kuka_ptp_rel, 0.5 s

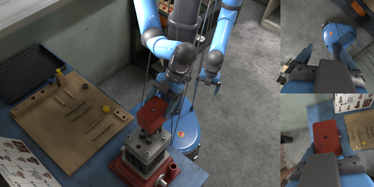R joints -41 34 92 -32 -107 48, 584 72 1193, 52 -22 -83, -38 -93 1, 78. L joints 1 -44 123 0 -79 -1, 161 217 891, 0 0 -100, 0 -100 0, 94. Torso joints 836. Base. Camera 1188 216 2040, -59 -21 -78, -35 93 2

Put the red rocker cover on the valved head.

R: PTP_REL {A1 -0.10, A2 -1.18, A3 -2.51, A4 0.64, A5 2.98, A6 1.82}
R: GRIP(68.3)
L: PTP_REL {A1 0.50, A2 0.13, A3 -0.08, A4 0.04, A5 -0.09, A6 -0.51}
